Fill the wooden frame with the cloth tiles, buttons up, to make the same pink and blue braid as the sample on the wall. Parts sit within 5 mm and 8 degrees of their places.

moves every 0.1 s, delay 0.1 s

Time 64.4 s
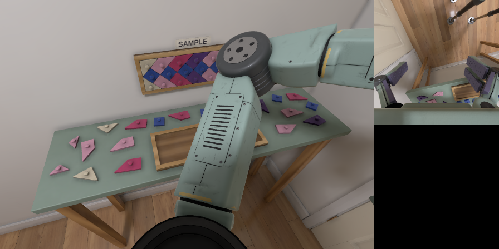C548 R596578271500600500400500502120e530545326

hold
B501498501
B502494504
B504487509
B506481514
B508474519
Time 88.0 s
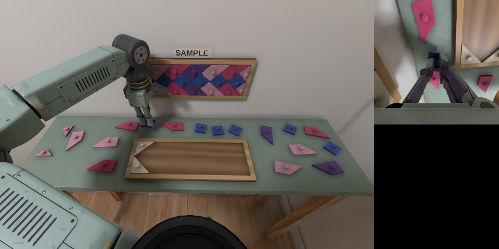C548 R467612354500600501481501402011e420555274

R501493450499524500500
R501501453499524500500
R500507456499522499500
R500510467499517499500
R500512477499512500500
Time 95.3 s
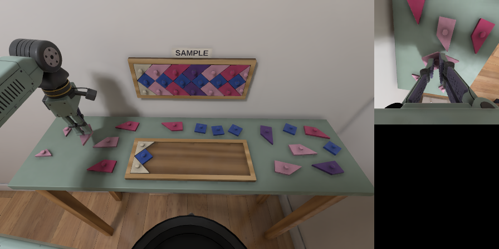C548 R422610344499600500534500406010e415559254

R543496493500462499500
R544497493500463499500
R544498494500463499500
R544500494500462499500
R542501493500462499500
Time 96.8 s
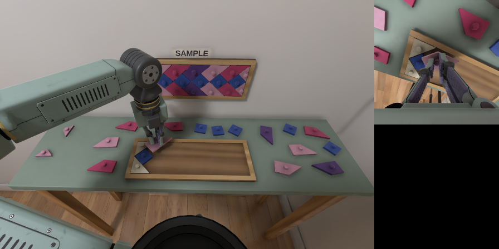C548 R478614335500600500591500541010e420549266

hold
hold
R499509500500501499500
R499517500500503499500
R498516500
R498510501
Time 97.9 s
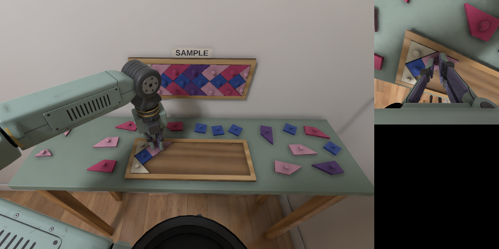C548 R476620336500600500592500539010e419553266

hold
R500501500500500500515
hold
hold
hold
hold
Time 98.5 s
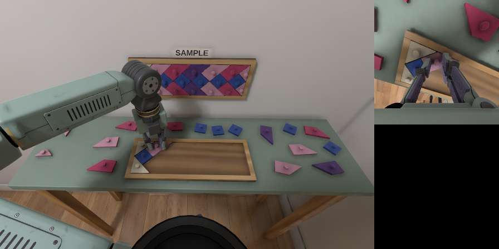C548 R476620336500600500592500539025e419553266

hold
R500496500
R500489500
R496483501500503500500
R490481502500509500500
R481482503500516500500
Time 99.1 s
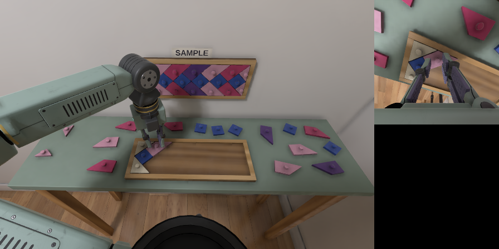C548 R474614336500600500594500534025e419551265

R471486504500523500500
R463490506500528500500
R459495507500531501500
R459498507500533501500
R460501507500533501500
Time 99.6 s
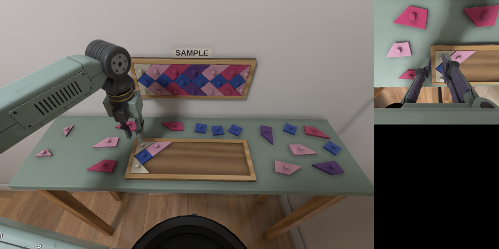C548 R456610339500600500599500486025e416557258

R460503507500533500500
R459506507500534500500
R463508506500532501500
R468511505500528501500
R477513504500521501500
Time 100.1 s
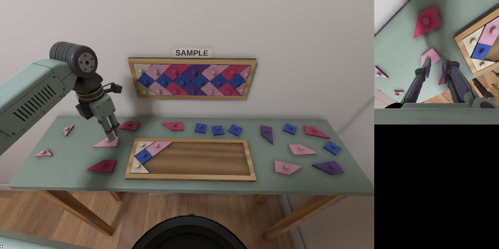C548 R437613342500600500576499435025e414564256

R486513502500514501500
R493510501501509501500
hold
R499501500500501500500
hold
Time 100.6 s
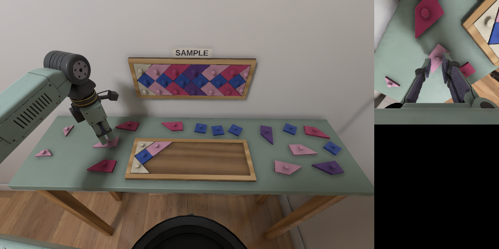C548 R433617343500600500566500425025e414567255

hold
R501506500
R501511501
R501513501
R501511500
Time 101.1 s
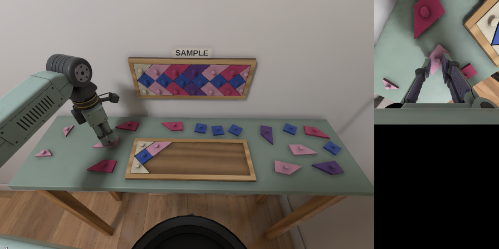C548 R433620343500600500566500425025e414569255

hold
hold
R499500500
hold
hold
hold
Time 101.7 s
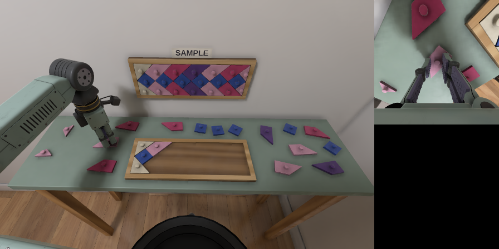C548 R433622343500600500566500425025e413570255

R500500500500500500475
hold
hold
hold
hold
hold
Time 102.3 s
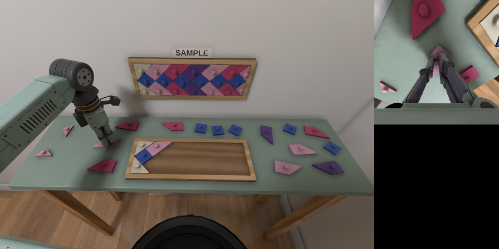C548 R433622343500600500566500425011e413570255

hold
hold
R500496500
R500490500
R502484499500496500500
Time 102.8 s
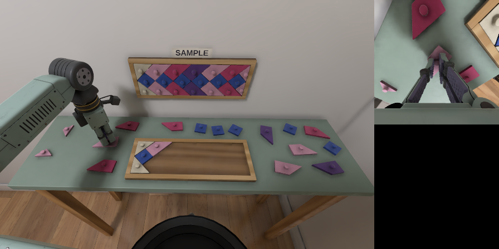C548 R433620343500600500566500425010e414569255

R504482498500489500500
R509482495500481500500
R516483491500473500500
R522485487500468500500
R525489485500464500500
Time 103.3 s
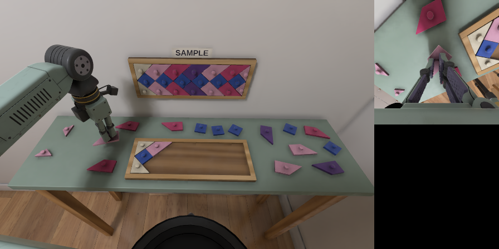C548 R439611339499600500588500453010e414562253

R527492485500461499500
R526495485500462499500e502489493
R526497484500461499500
R527498485500461500500
R528499484499460499500
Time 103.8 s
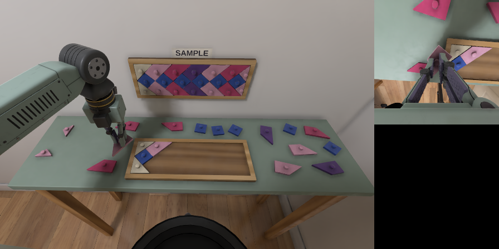C548 R453609331499600500598500520010e416555249

R526499485499461499500
R526501484500460499500
R528502484500460500500e503490497
R528503484500460500500e500499500
R527504485500461499500e501498502
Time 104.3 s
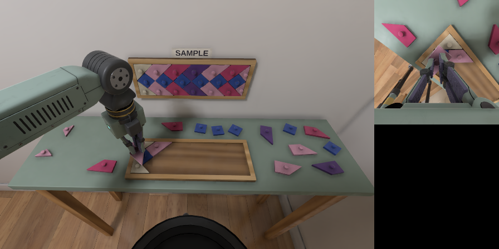C548 R467609323499600500563500578010e418548247

R525505485500463499500e499502502
R521506488500468499500e500502504
R516507491500475500500e501499504
R511507494499483500500
R506506496500490500500
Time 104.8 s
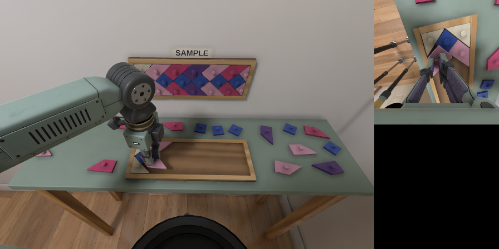C548 R477613318500600500516500599010e418547249

hold
R500501500500499499500
hold
hold
R500509500500499501500
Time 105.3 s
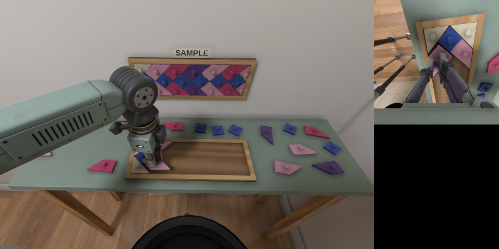C548 R477613317501600500513500599010e418547249

R500517500
R499517500
R498510500
R497505499
R498503499
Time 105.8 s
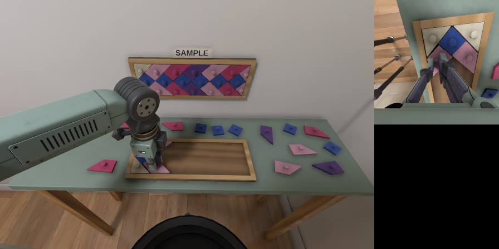C548 R477620317500600500512500599010e418549249

hold
hold
R500500500499499500514
hold
R500500500500500500500
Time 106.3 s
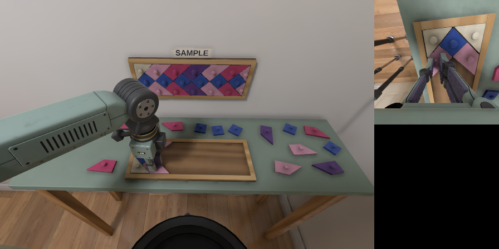C548 R476620317500600499511501599019e418549250

hold
R500499500
R500493500
R501486501
R506481507e501497509
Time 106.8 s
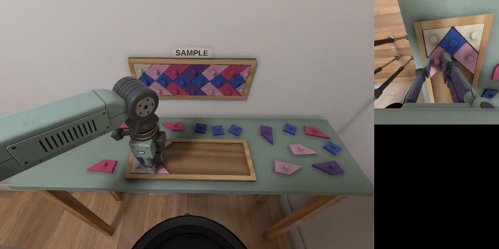C548 R477617317500600500511500599025e418548249

R514480515e499507526
R523484526500499500500e503504543
R531489534e511495553
R534493537500499500500e516493556
R536496538500499500500e516507559
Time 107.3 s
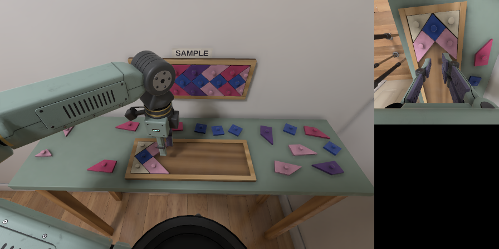C548 R488610330500600499510501599025e422547270

R535499539e518510557
R535502538501498500500e523506552
R535504539e527500547
R535507537
R530510533501499499500
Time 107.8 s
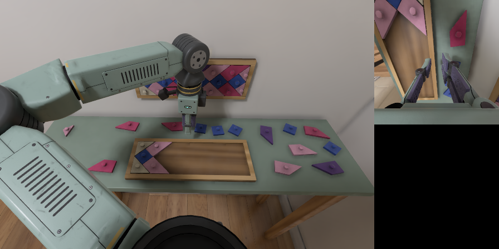C548 R506611350499600499508501600025e434549297

R525512528
R517513520
R510512511
R504508505
hold
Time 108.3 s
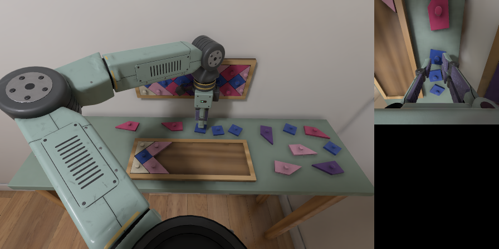C548 R515617359500600500507500600025e441552307

hold
hold
hold
R500506500500499500500
R500512500
R500514500
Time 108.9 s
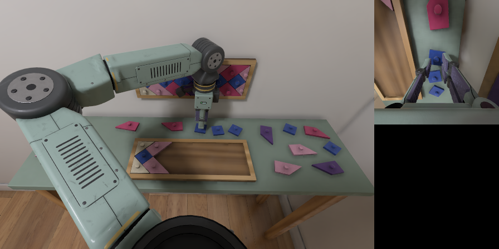C548 R514619359500600500506500600025e441553307

R500510500
R500506499
hold
hold
hold
R500500500500500500476
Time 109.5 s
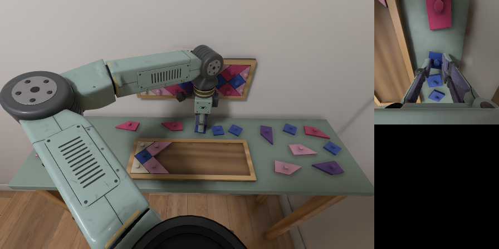C548 R515622359500600500506500600025e441554307

hold
hold
hold
hold
hold
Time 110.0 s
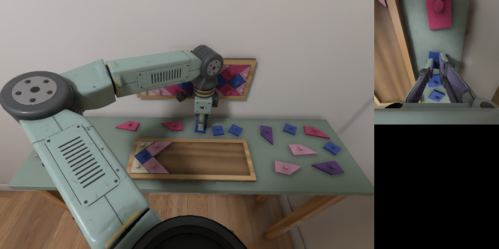C548 R515622359500600500506500600011e441554307

hold
hold
R500496500
R500490500
R497482498500502500500
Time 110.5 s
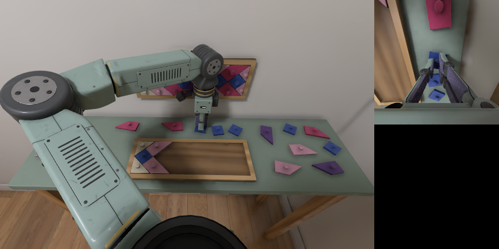C548 R515620359500600500506500600010e441553307

R493477493500505500500
R484476484500509500500
R474479473499513500500
R466486466499516500500e471502463
R464492463499518500500e469507459
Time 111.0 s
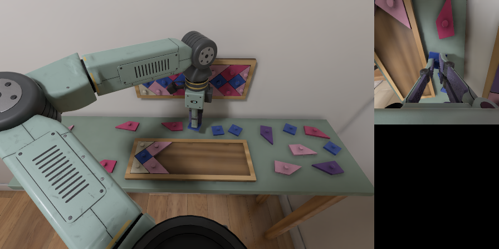C548 R505610349500600500524500597010e432550295

R463497463499519500500e471511457
R463501463499520501500e473512455
R466505465500518501500e476516456
R469507468500516501500
R476509475499512500500
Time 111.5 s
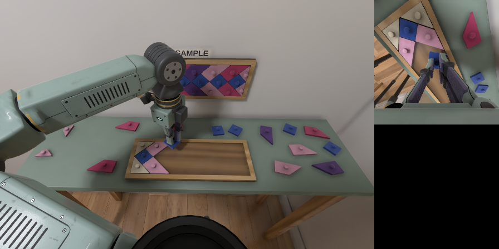C548 R487611331500600501553499585010e419557272

R484510484499508500500
R491509491499505500500
hold
hold
hold
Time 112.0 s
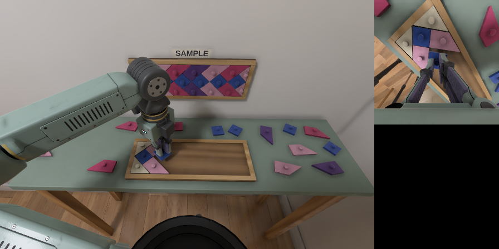C548 R483614326500600500560500580010e416561265

hold
R499509500
R499517500500501500500
R499517500
R499511500
R499506500
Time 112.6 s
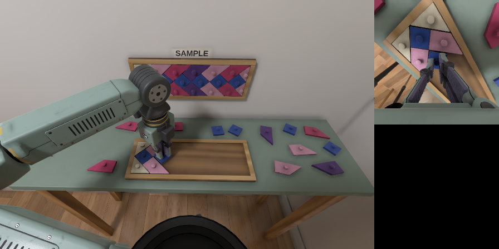C548 R482619326500600500561500579010e416563265

R499503500
R499501500
hold
hold
R500500500500500500514
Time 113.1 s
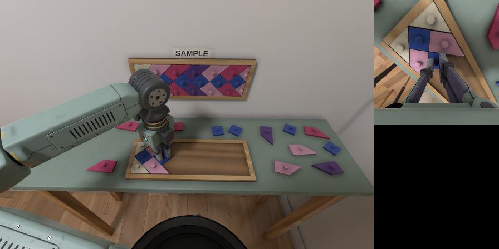C548 R482620326500600500561500579010e416564265

hold
hold
hold
hold
hold
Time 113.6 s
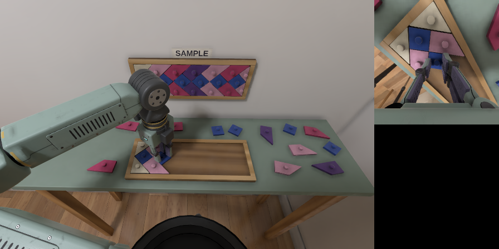C548 R482620326500600500561500579025e416564265

R500496500
R500490500
R501483505501498500500
R503478513501493500500
R506479525501488500500
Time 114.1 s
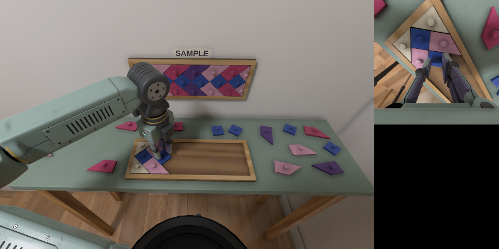C548 R482614329500600501558499582025e417560266

R509485539502483500500
R511493548503479500500e516489538
R512500552503476499500
R511507549503476499500
R509512543503478499500
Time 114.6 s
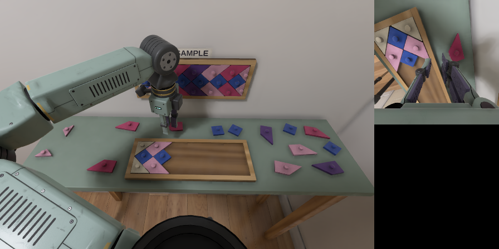C548 R488611351500600504525496597025e424555284

R507515532503483499500
R505515519502489499500
R502512509502494500500
R501506503501497500500
hold
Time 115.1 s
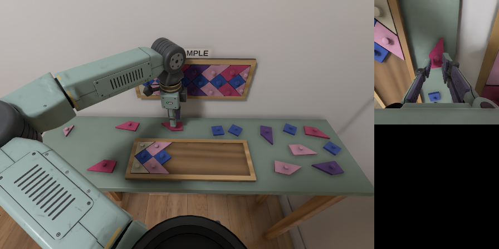C548 R490617361500600507506493600025e428556291

hold
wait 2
R499507500
R499513501
R500514501
R500510501
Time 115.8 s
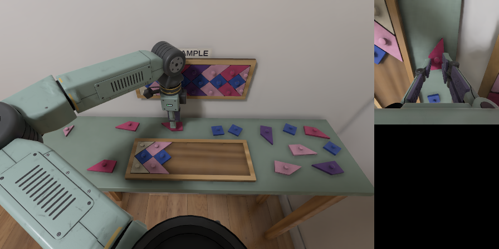C548 R489620361500600507506493600025e427558291

R500506500
hold
hold
R500500500500500500476
hold
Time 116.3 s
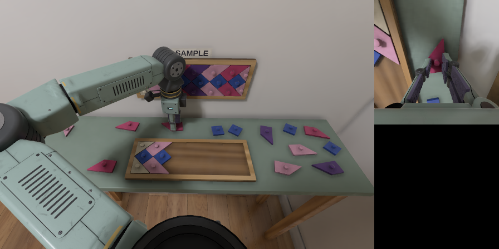C548 R489622361500600507506493600023e427558291

hold
hold
hold
hold
hold
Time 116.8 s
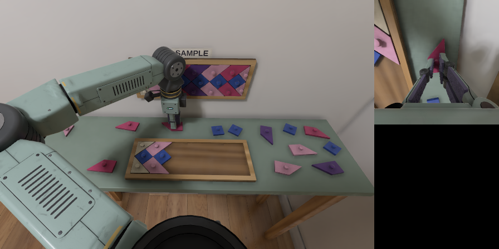C548 R489622361500600507506493600011e427558291

hold
R500497500
R500490499
R500487498500504500500
R500489495500510500500
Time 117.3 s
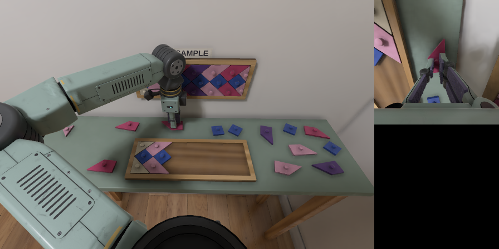C548 R489619361500600507508493599011e427557291

R500492492500518500500
R500493489500525500500
R500492488500531500500e493509492
R500492487500535500500
R501492487500536500500
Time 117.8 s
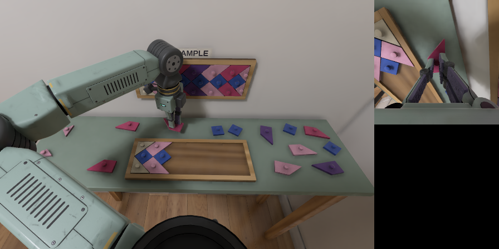C548 R490615355503600507551493586011e424560287

R501492487499537500500
R501492487499537500500
R501494487499537500500
R501494486500537500500
R501494486500537500500
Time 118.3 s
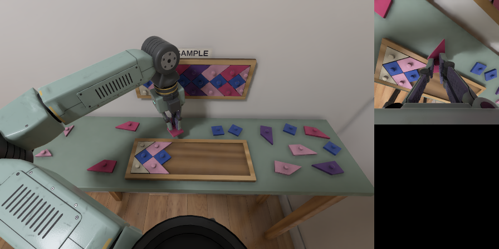C548 R490611348506600503593493537011e422563284

R501494486500537500500
R501496486500537500500e498511499
R502497485500537500500e498510499
R503499484499538500500e498496495
R503501485499537500500e499494496
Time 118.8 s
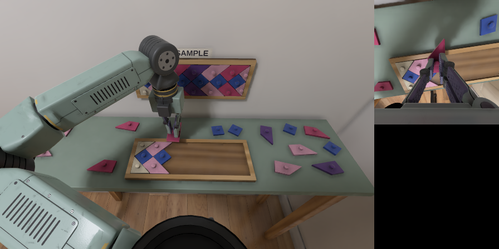C548 R491609341507600498596493472011e421566282

R503504487500536500500
R502507489500535500500e499504499
R502509492500530500500e500493497
R501509495500523500500e500495498
R501507498500516500500
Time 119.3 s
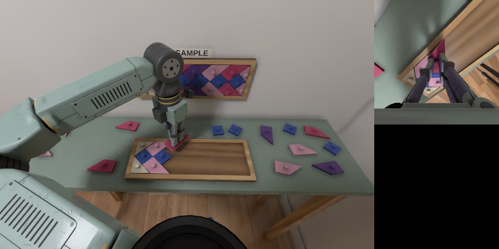C548 R492612336505600495566493425011e421565281

R500504500500509500500
R500502500
R500501500500501500500
hold
R500500500
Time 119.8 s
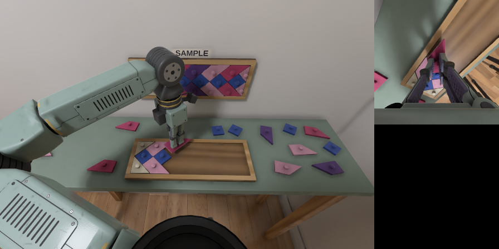C548 R492614336504600495559493420011e421566282

R500504500500498500500
R500513500500496499500
R499517500500496499500
R498513501
R498507501
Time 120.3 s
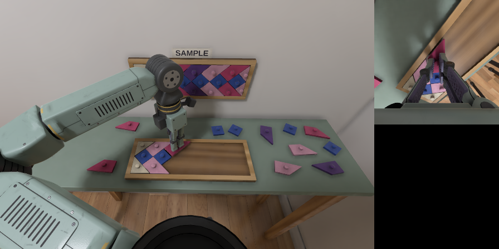C548 R492619336505600495563493422011e420569281

R498505501
hold
hold
R500501500500500500514
hold
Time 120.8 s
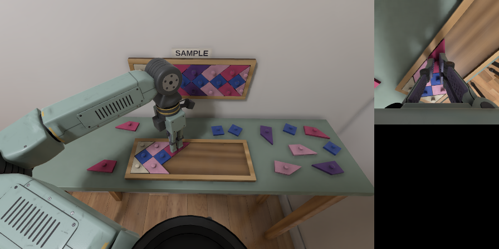C548 R491620336505600495563493423011e420569281

hold
hold
hold
hold
R500500501
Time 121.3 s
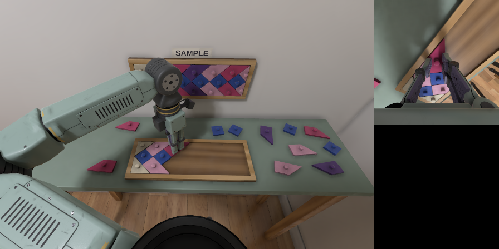C548 R491620336505600495563493423025e420569281

R500494500
R498487500
R490481497501502500500
R480480494501503501500
R467483490501505501500
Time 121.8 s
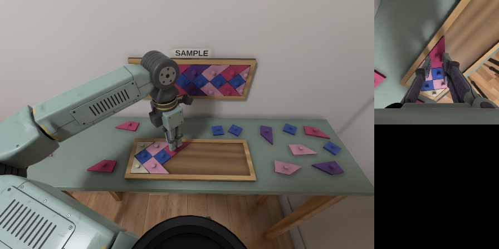C548 R487613335505600496561494421025e419566277

R457488488501507501500e489487457
R452493486501509501500e489489451
R450496485501509501500e493488451
R452500485501509501500e495493453
R451501486501509502500e497498458
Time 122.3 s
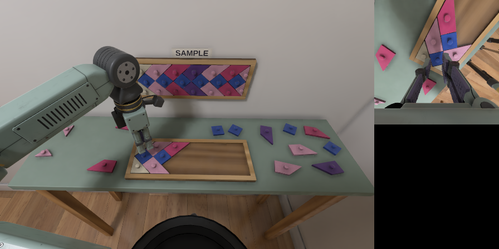C548 R464610328503600498549496413025e414562253

R451504485501510502500e497508461
R452507486501510501500
R456510487501508501500
R463511489501507502500
R475512492501505502500
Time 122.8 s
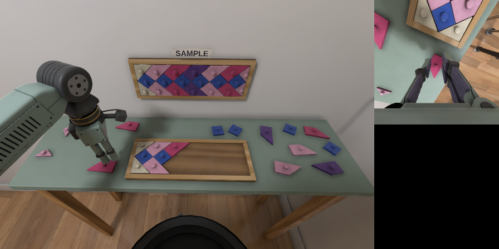C548 R441614321501600500535499406025e414568236

R486512496500503501500
R494508498
R498503500500501501500
hold
hold
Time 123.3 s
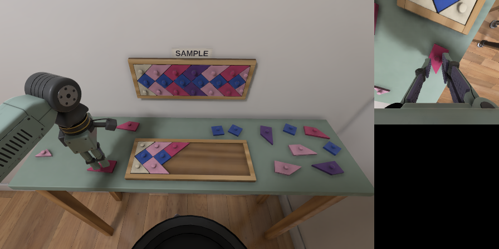C548 R437617320500600500532500405025e414570233

R501506500
R501512500
R501514500
R500511500
R500506500
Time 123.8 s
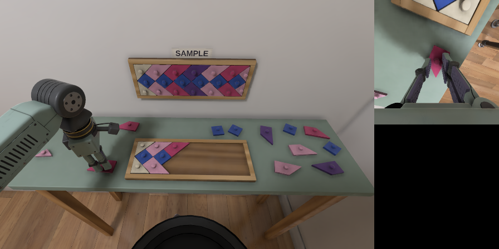C548 R437622320500600500532500405025e414572233

hold
hold
hold
R500500500500500500475
hold
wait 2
